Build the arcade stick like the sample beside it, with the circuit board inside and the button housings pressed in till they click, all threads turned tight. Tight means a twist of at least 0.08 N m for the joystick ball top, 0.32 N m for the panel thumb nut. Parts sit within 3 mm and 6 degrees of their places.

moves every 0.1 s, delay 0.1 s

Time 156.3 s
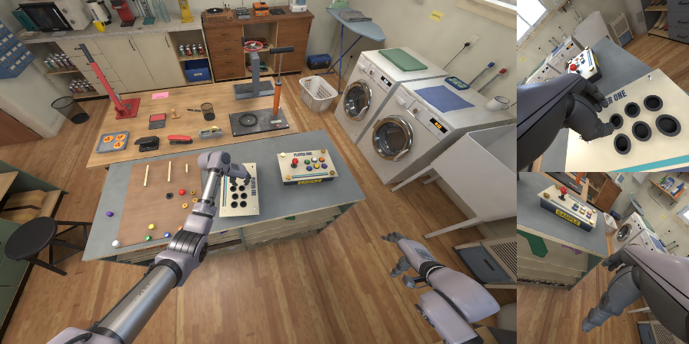C557 R610661267500600500521500598096t515488623i526605624m505606625r484606622l460602603e617600162 L475681351500600500402500479030t515476624i522431625m505431625r489460566l473462559e445630269 E511557

B529513501
B528513501
B516508500
hold
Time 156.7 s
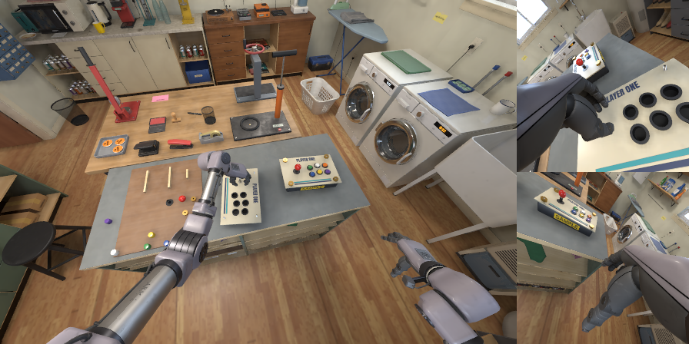C557 R613666273500600500520500598096t515488623i526605624m505606625r484606622l460602603e621606167 L477686356500600500402500479030t515476624i522431625m505431625r489460566l473462559e448635273 E511557

hold
hold
hold
hold
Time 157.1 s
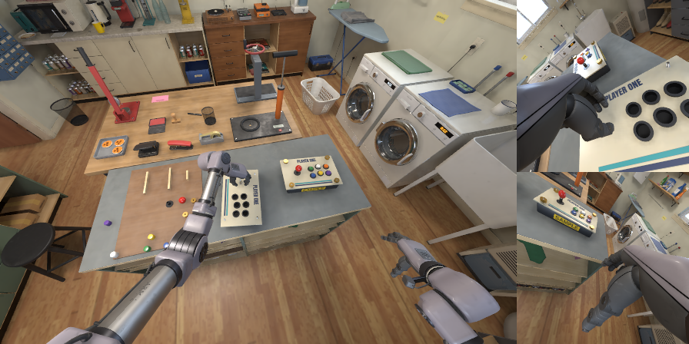C557 R616664272500600500519500598096t515488623i526605624m505606625r484606622l460602603e625604167 L480685353500600500402500478030t515476624i522431625m505431625r489460566l473462559e451633272 E511557

L485501496500496500500
L468503492500491500500
L455505488500488500500
L451504487500487500500
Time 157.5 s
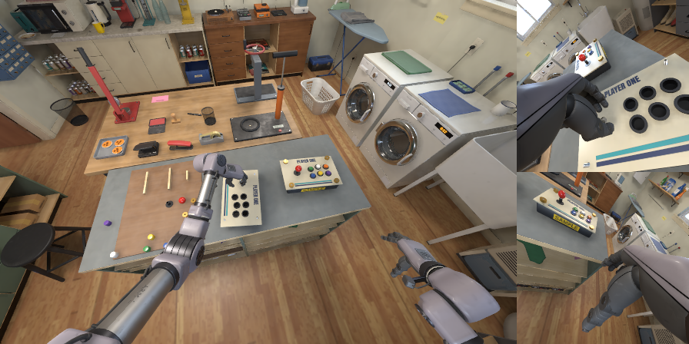C557 R615666271500600500520500598096t515488623i526605624m505606625r484606622l460602603e624606166 L473687351500600500404500472030t515476624i522431625m505431625r489460566l473462559e446638267 E511557

L448504487500486500500
L448505486500485500500
L447505486500485500500
L446505486500485500500
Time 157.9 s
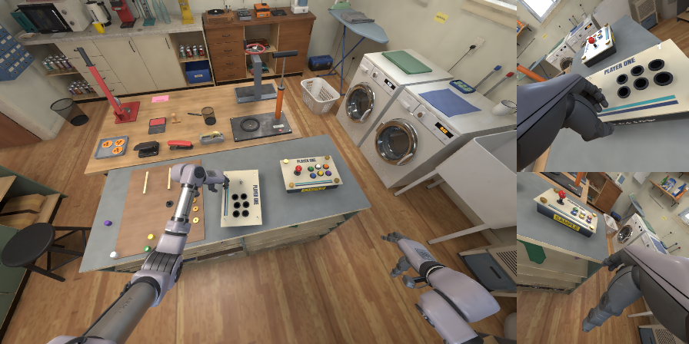C557 R615666271500600500520500598096t515488623i526605624m505606625r484606622l460602603e624606166 L451689345500600500412500453030t515476624i522431625m505431625r489460566l473462559e429645256 E511557

L445504487500485500500
L446505486500485500500
L447505486500485500500
L445505486500485500500
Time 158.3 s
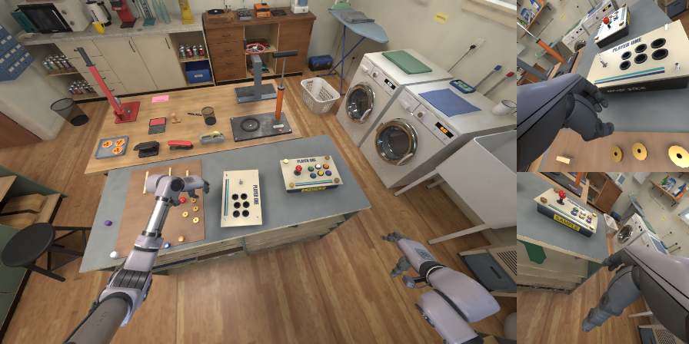C557 R615666271500600500520500598096t515488623i526605624m505606625r484606622l460602603e624606166 L429691340500600500424500435030t515476624i522431625m505431625r489460566l473462559e409645245 E511557

L446504487500485500500
L446504486500485500500
L446505486500485500500
L446505486500485500500
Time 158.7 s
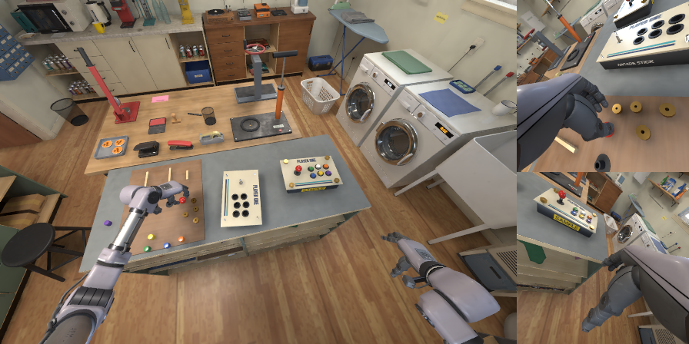C557 R616664272500600500519500598096t515488623i526605624m505606625r484606622l460602603e625604167 L407691334500600500441500420030t515476624i522431625m505431625r489460566l473462559e391636236 E511557

L447505486500486500500
L447505486500485500500
L446505486500485500500
L445505486500485500500
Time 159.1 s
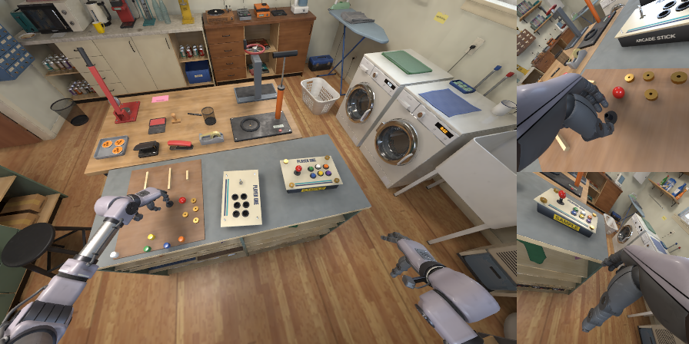C557 R615666271500600500520500598096t515488623i526605624m505606625r484606622l460602603e624606166 L383695328500600500459500409030t515476624i522431625m505431625r489460566l473462559e376627228 E511557

L446504486500485501500
L446504486500485501500
L446505486500485501500
L445505486500485500500
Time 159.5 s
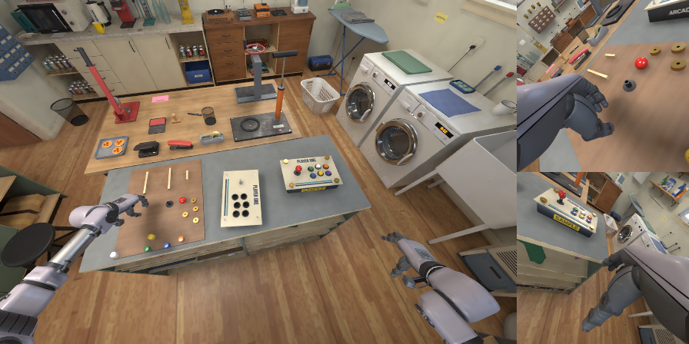C557 R615666271500600500520500598096t515488623i526605624m505606625r484606622l460602603e624606166 L360696322500600500480500402030t515476624i522431625m505431625r489460566l473462559e368617224 E511557

L446505486500485500500
L446504486500485501500
L448504487500485501500
L450504488500486501500
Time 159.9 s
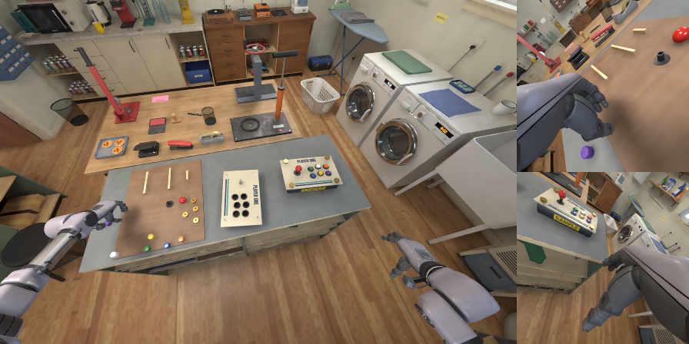C557 R616664272500600500519500598096t515488623i526605624m505606625r484606622l460602603e625604167 L339696316501600500502500400030t515476624i522431625m505431625r489460566l473462559e367611226 E511557

L456504489500488500500
L464504490500490500500
L479502495500494501500
L492501498
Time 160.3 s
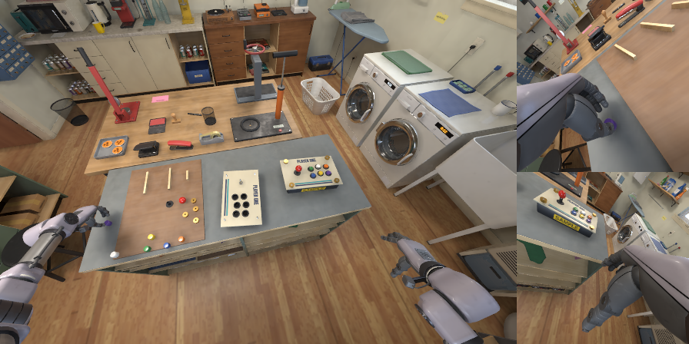C557 R615666271500600500520500598096t515488623i526605624m505606625r484606622l460602603e624606166 L319700311501600500520500402030t515476624i522431625m505431625r489460566l473462559e367614231 E511557

hold
hold
L500508501
L500516500
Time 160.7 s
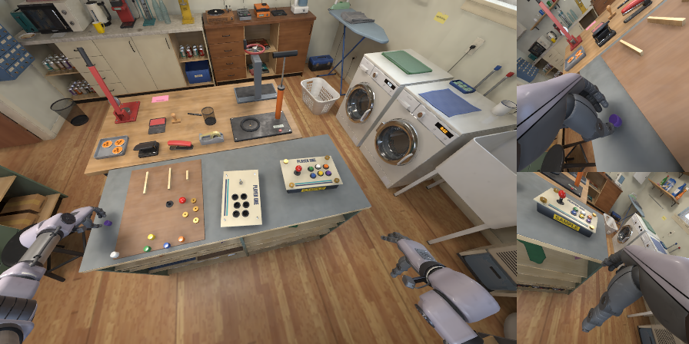C557 R615666271500600500520500598096t515488623i526605624m505606625r484606622l460602603e624606166 L317700310500600500522500402030t515476624i522431625m505431625r489460566l473462559e368614231 E511557

L501519500
L501516500
L501511500
L500508500
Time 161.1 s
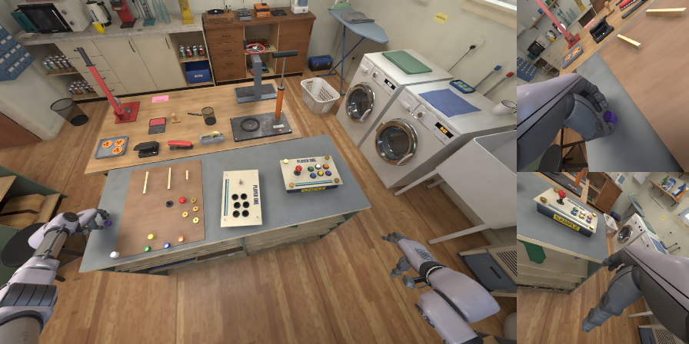C557 R615666271500600500520500598096t515488623i526605624m505606625r484606622l460602603e624606166 L317707310500600500522500402030t515476624i522431625m505431625r489460566l473462559e373619238 E511557

hold
hold
hold
hold
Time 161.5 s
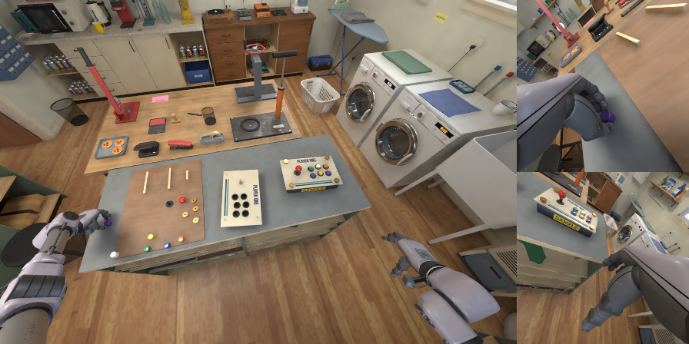C557 R616664272500600500519500598096t515488623i526605624m505606625r484606622l460602603e625604167 L318707311500600500522500402030t515476624i522431625m505431625r489460566l473462559e376618242 E511557

hold
Lt500496500i500504500m500504500
L500500500500501500500t500494500i499506500m500505500
L501500500500502500500m500505500
L501500500500502500500t500495500i499506500m500505500
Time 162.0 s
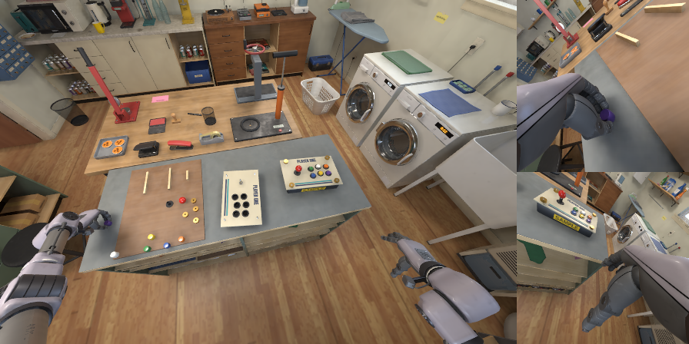C557 R615666271500600500520500598096t515488623i526605624m505606625r484606622l460602603e624606166 L317709311500600500520500402021t515471625i522435626m505436625r489460566l473462559e375619242 E511557

Lt500501500i500501500m500505500
L499500500500501500500t500501500m500506500
L500500500500502500500t501495499i500504499m500501499
Lt501487497i499507498m500502498r500500498l500500498
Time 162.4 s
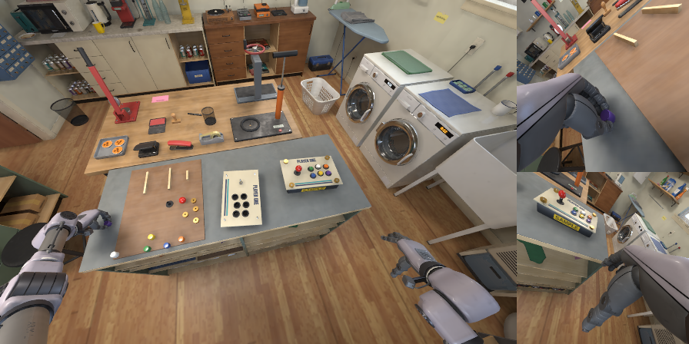C557 R615666271500600500520500598096t515488623i526605624m505606625r484606622l460602603e624606166 L317709310500600500518500402020t515473625i522436626m505440626r489460566l473462559e375619243 E511557

L500500500500501500500t501486496r500500497
L500500500500501500500t501486496i499507498m500504498l500500497
L500500500500502500500i499508498m500505498r500500497
L499499499m500506498r500500497l500500498
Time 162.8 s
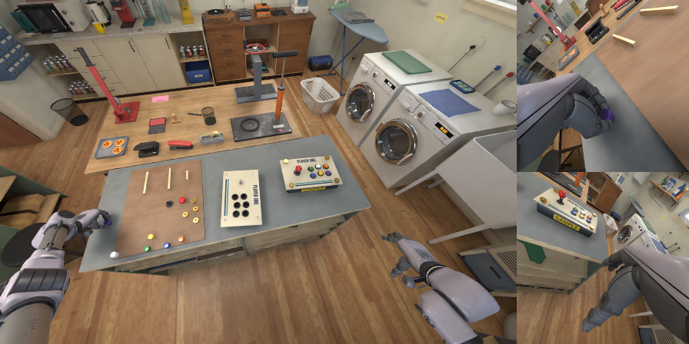C557 R616664272500600500519500598096t515488623i526605624m505606625r484606622l460602603e625604167 L318707311500600500517500401017t514469624i522437626m505438625r489460563l473462557e376617246 E511557

L499492501500501500500l500500498
L503486500500502500500t502487496i499509497r500500497l500500498
L511484499500503500500t502486496l500500498
L527485502500507500500t502485496i499510497m500506497r500499497l500499498
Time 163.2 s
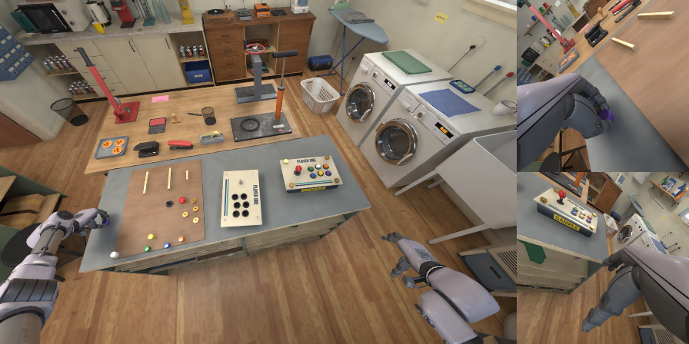C557 R615666271500600500520500598096t515488623i526605624m505606625r484606622l460602603e624606166 L318705310499600500514500401017t514470624i522437626m505439625r489460560l473462554e372618240 E511557

L542487503500511500500t503483495m500507497l500499498
L553491503500514499500t503482495i499510497r500499498l500499498
L558494502500516499500r500499498
L558495503500516499500r500499499l500499499
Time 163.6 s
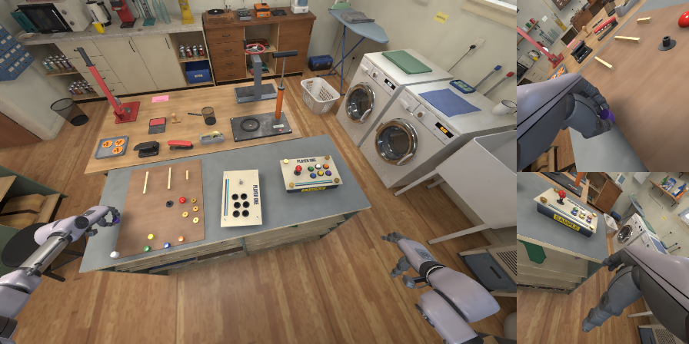C557 R615666271500600500520500598096t515488623i526605624m505606625r484606622l460602603e624606166 L336700311499600499498499400016t515469624i522437626m505439625r488459557l473461552e365612225 E511557

L557495503501516499500
L556495504501515499500
L555495503500515499500
L556494503500516499500
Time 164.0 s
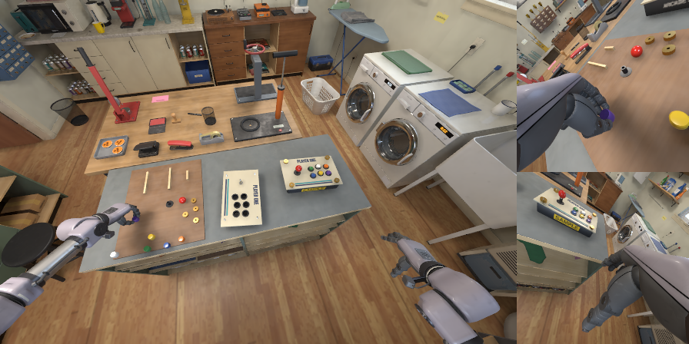C557 R615666271500600500520500598096t515488623i526605624m505606625r484606622l460602603e624606166 L362698313499600500473500404016t515469624i522437626m505439625r488458556l472460551e363610219 E511557

L556494503500516499500
L555495503500515500500
L556495503500515500500
L556495503500515499500
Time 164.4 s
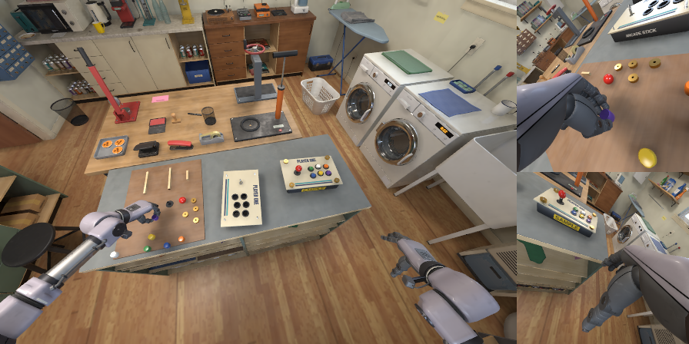C557 R616664272500600500519500598096t515488623i526605624m505606625r484606622l460602603e625604167 L384694314499600500454500411016t515469624i522437626m505439625r488458556l472460551e367613219 E511557

L556495503500516499500
L554495503500515500500
L556495503500515500500
L556495503500515499500
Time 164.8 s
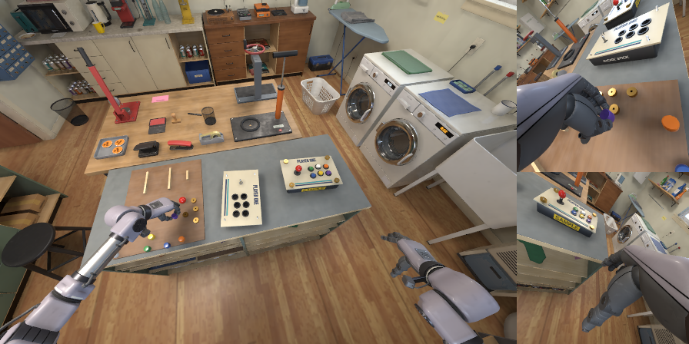C557 R615666271500600500520500598096t515488623i526605624m505606625r484606622l460602603e624606166 L406694315499600500436500423016t515469624i522437626m505439625r488458556l472460551e376628218 E511557

L556495503499516499500
L555495503499515500500
L556495503500515500500
L555495502500515500500
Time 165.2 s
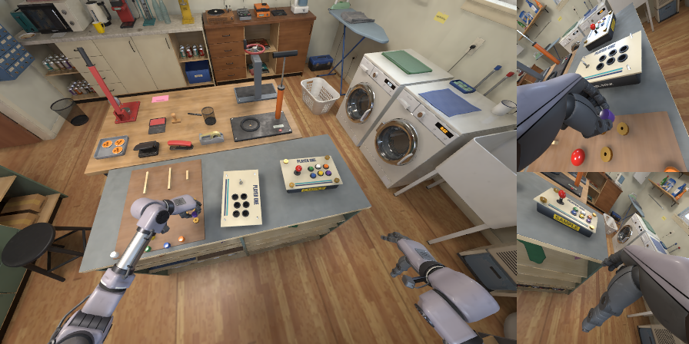C557 R616664272500600500519500598096t515488623i526605624m505606625r484606622l460602603e625604167 L434689317500600500418500442016t515469624i522437626m505439625r488458556l472460551e401644225 E511557

L554495503500515500500
L556495503500516500500
L556495503499516500500
L554495503499515500500i499511496r500499500
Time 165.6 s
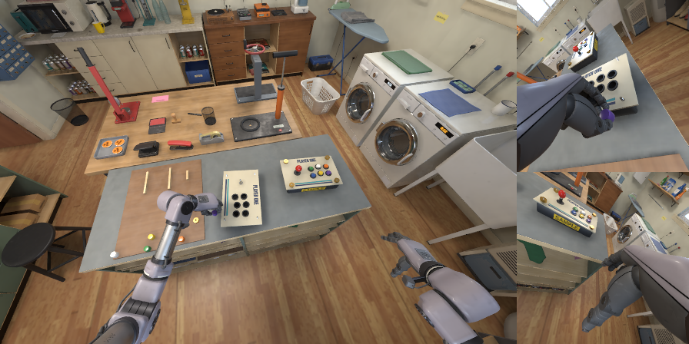C557 R615666270500600500520500598096t515488623i526605624m505606625r484606622l460602603e623606166 L453690317500600500408500460016t515469624i522437626m505439625r488458556l472460551e419653230 E511557

L549496503500513500500
L539501501500510500500
L525506501500507500500
L512506500
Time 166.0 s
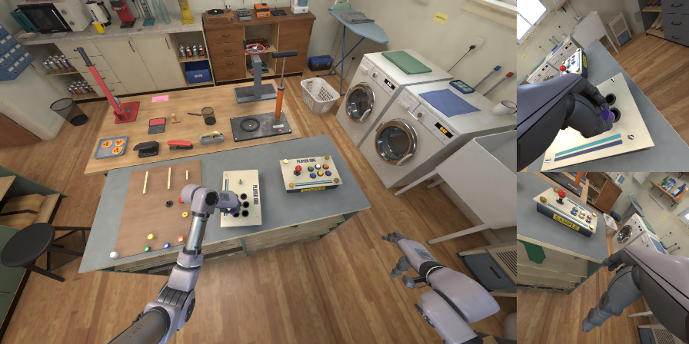C557 R615666271500600500520500598096t515488623i526605624m505606625r484606622l460602603e623606166 L472689318500600500403500476016t515469624i522437625m505439625r488457556l472460551e442654236 E511557

L504502500500501500500
hold
hold
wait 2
L499500500
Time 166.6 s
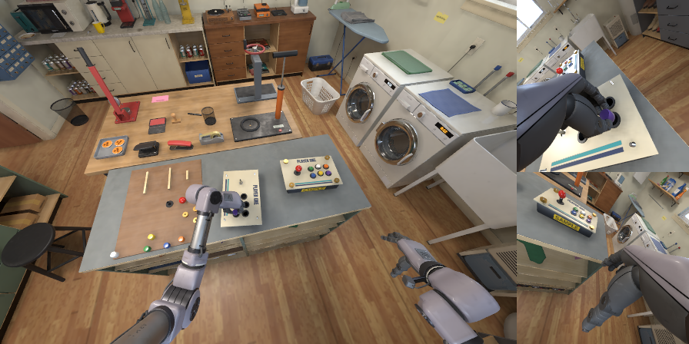C557 R615666271500600500520500598096t515488623i526605624m505606625r484606622l460602603e624606166 L474690318500600500402500478016t515469624i522437625m505439625r488457556l472460551e445654237 E511557

hold
L499500500
hold
hold
hold
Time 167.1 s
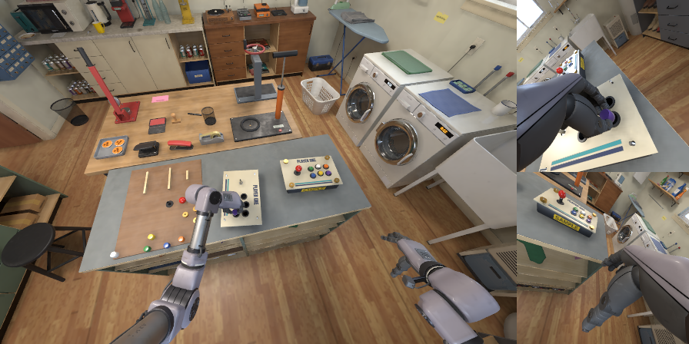C557 R615666271500600500520500598096t515488623i526605624m505606625r484606622l460602603e624606166 L473690318500600500402500478016t515469624i522437625m505439625r488457556l472460551e445654237 E511557

L500502500
L501504500
L502505500
L502505501
L501505501
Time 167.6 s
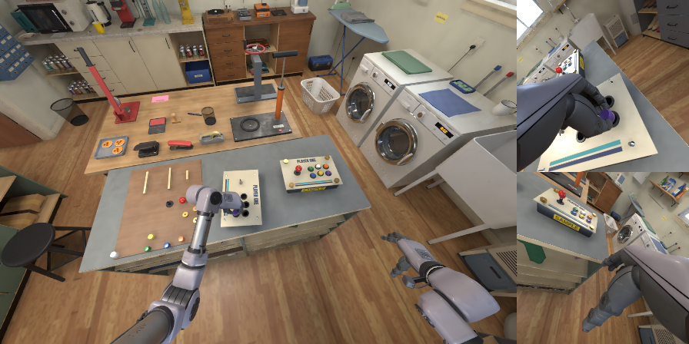C557 R615666271500600500520500598096t515488623i526605624m505606625r484606622l460602603e624606166 L474692318500600500402500478016t515469624i522437625m505439625r488457556l472460551e445654237 E511557

L500504500
L500504500
L500503500
L500503500
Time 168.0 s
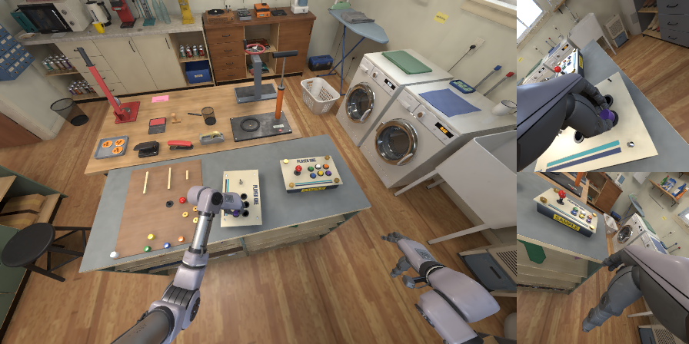C557 R615666271500600500520500598096t515488623i526605624m505606625r484606622l460602603e624606166 L474693318500600500402500478016t515469624i522437625m505439625r488457556l472460551e445654237 E511557

L500503500
L500503500
L500503500
L500503500
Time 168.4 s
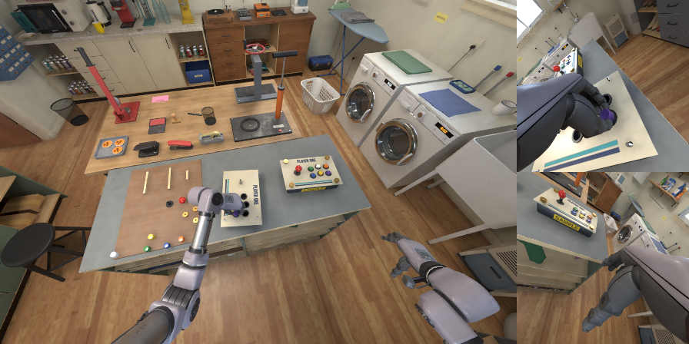C557 R615666271500600500520500598096t515488623i526605624m505606625r484606622l460602603e624606166 L474694318500600500402500478016t515469624i522437625m505439625r488457556l472460551e445654237 E511557

L500505500
L500504500
hold
hold
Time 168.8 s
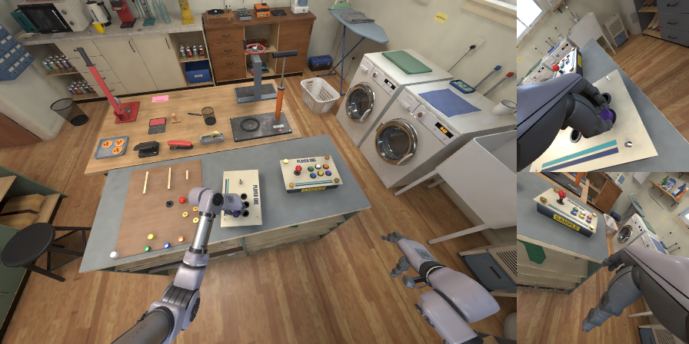C557 R615666271500600500520500598096t515488623i526605624m505606625r484606622l460602603e624606166 L474696318500600500402500478016t515470625i522438625m505439625r488457556l472460551e445654237 E511557

Lt501488497i499507498m500504499
L500501500500499500500t500497500i500502500m500501500
Lt500501500i500499500m500499500
L500501500500500500500
Lt501500499i500498500m500498500
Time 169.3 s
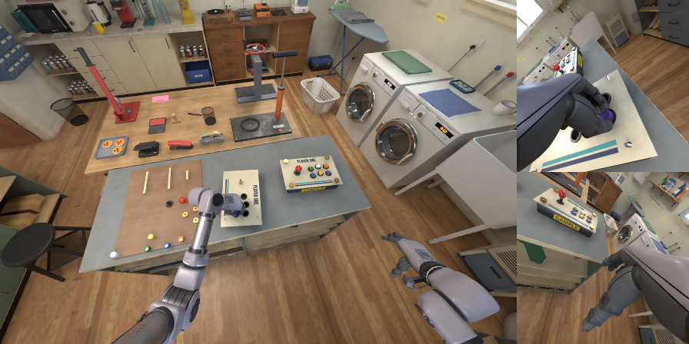C557 R615666271500600500520500598096t515488623i526605624m505606625r484606622l460602603e624606166 L474696318500600500403500477019t514472625i522437625m505439625r488457556l472460551e445654236 E511557

Li500498500
L500501500500499500500t500503499i500495500m500495500
Lt500504500m500494500
Li500497500m500493501
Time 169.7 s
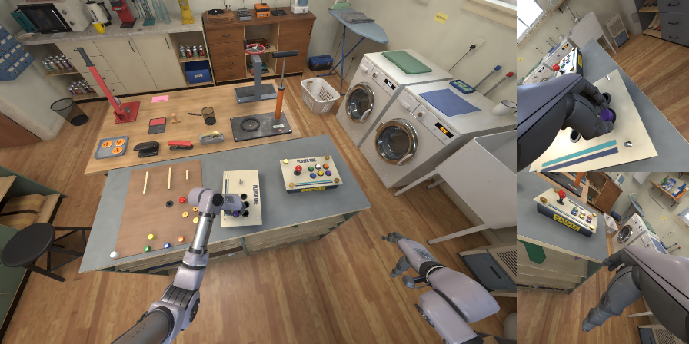C557 R615666271500600500520500598096t515488623i526605624m505606625r484606622l460602603e624606166 L474696318500600500403500477021t515473624i522435625m505438624r488457556l472460551e445654236 E511557

Lt500501500m500494501
L499498499t500501500i500499500m500495501r500501502l500501502
L495489498500501500500m500499500r500502506l500501504
L489481496500503500500r500503507l500501505
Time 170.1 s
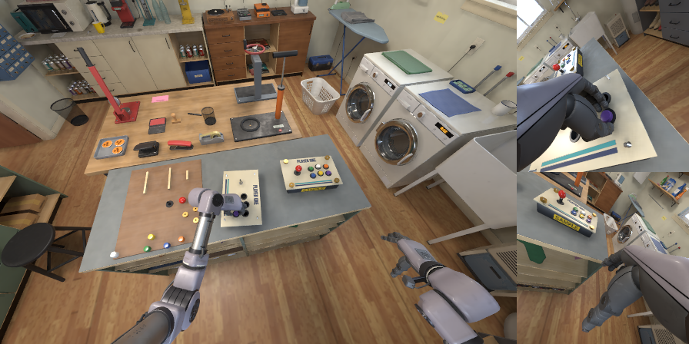C557 R615666271500600500520500598096t515488623i526605624m505606625r484606622l460602603e624606166 L474696318500600500403500477030t515476624i522432625m505430625r488457556l472461552e445654236 E511557

L473484492500506500500r500502506l500501505
L457492486499510500500r500501504l500501504
L447498483499512500500r500500503l500501503
L445501483500513500500
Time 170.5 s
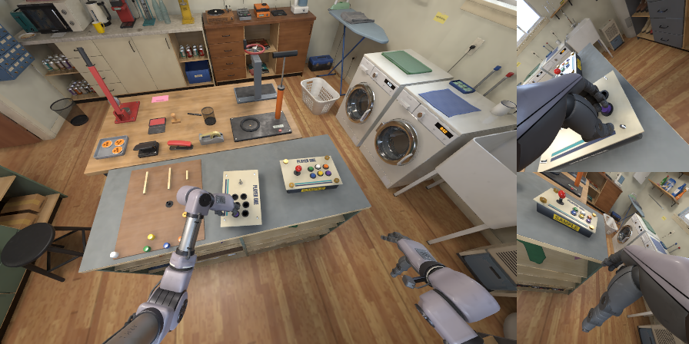C557 R615666271500600500520500598096t515488623i526605624m505606625r484606622l460602603e624606166 L464690315500600500401500485031t515476624i522431625m505430625r489460564l473462558e433654235 E511557

L445503482500513500500t500499500
L446503482499512500500
L445502482499512500500
L444502482500513500500
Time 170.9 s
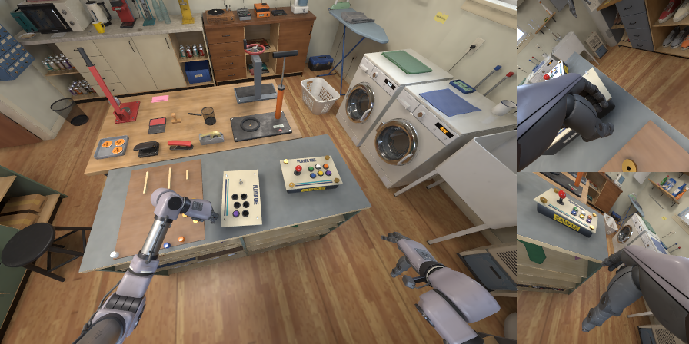C557 R615666271500600500520500598096t515488623i526605624m505606625r484606622l460602603e624606166 L441691307500600500400500504030t515476624i522431625m505430625r489460566l473463559e406648232 E511557

L446503483500513500500
L445503483500513500500
L445503482499512500500
L445503482499512500500
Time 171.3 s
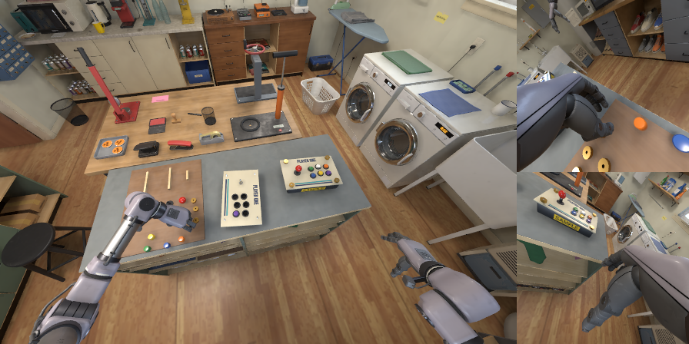C557 R615666271500600500520500598096t515488623i526605624m505606625r484606622l460602603e624606166 L417692300500600500403500523030t515475624i522431625m505430625r489460566l473463559e384635229 E511557

L446503482500513500500
L446502483500513500500
L446502483500512501500
L446502483500512501500
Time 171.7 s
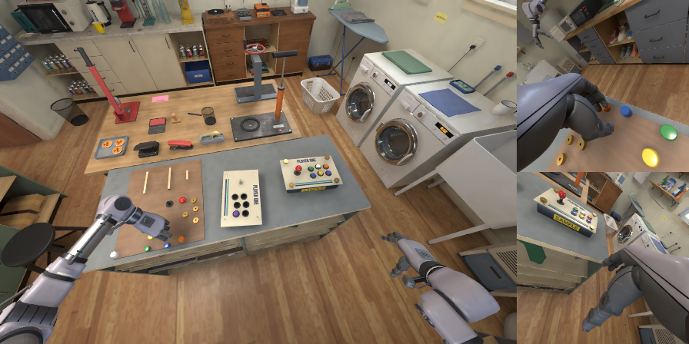C557 R615666271500600500520500598096t515488623i526605624m505606625r484606622l460602603e624606166 L394693292501600500408500540030t515475624i522431625m505430625r489460566l473463559e372622228 E511557

L446503482500513500500
L445503482499513500500
L445503482499513501500
L446502483500513501500
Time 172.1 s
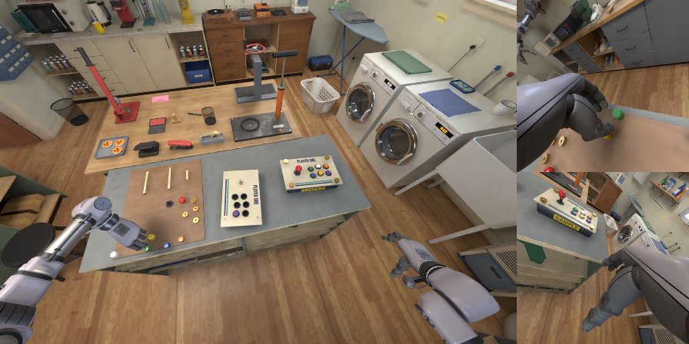C557 R615666271500600500520500598096t515488623i526605624m505606625r484606622l460602603e624606166 L371694284501600500417501556030t515475624i522431625m505430625r489460566l473463559e368615229 E511557

L448503483500513501500
L450504484500512501500
L462508488500509501500
L475510492500506501500
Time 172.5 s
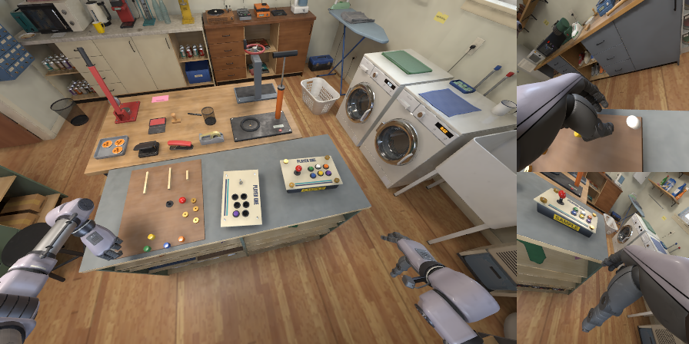C557 R615666271500600500520500598096t515488623i526605624m505606625r484606622l460602603e624606166 L349695277501600500428500570030t515475624i522431625m505430625r489460566l473463559e369615233 E511557

L489508496
hold
hold
hold
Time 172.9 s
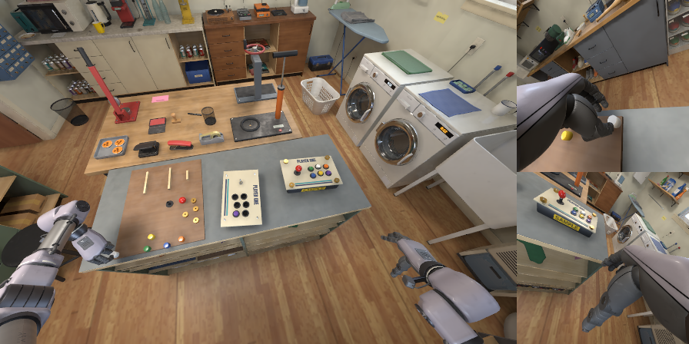C557 R615666271500600500520500598096t515488623i526605624m505606625r484606622l460602603e624606166 L342698275501600500432500573030t515475624i522431625m505430625r489460566l473463559e371618237 E511557

hold
hold
L501509501
L501517501
